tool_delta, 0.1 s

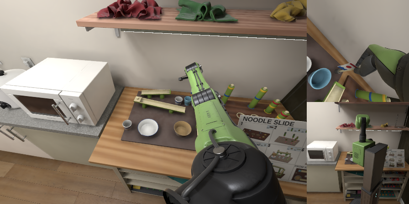R 305 555 721, 44 89 -7, 15 0 99, 0, tips 15 37 124, 16 56 125, 6 44 70, -10 41 62. Base. Head -40 45. Camera 694, 0 70 71, 100 0 0

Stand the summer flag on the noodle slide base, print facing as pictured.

R494501486500500501500t500503499i500497499m500500500r500500500
